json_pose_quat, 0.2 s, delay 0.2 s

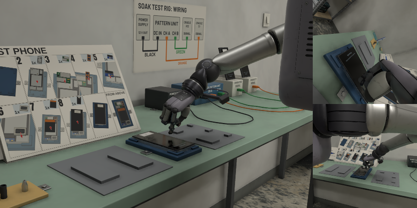R 478 -65 44, 25 13 -96, -7 99 11, 0, tips 18 38 67, 14 40 105, 5 37 63, -8 34 55. Base. Camera -155 598 310, 71 -68 -21, -69 -73 2
{"arm": {"position": [0.478, -0.065, 0.044], "rotation": [0.127, -0.028, 0.990, 0.062], "gripper": 0.000, "thumb": [0.018, 0.038, 0.067], "index": [0.014, 0.040, 0.105], "middle": [0.005, 0.037, 0.063], "ring": [-0.008, 0.034, 0.055]}, "base": [0.000, 0.000, 0.000]}

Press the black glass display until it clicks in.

{"arm": {"position": [0.478, -0.049, 0.042], "rotation": [0.046, -0.017, 0.993, 0.111], "thumb": [0.018, 0.037, 0.067], "index": [0.014, 0.041, 0.105], "ring": [-0.008, 0.034, 0.056]}, "base": [0.000, 0.000, 0.001]}
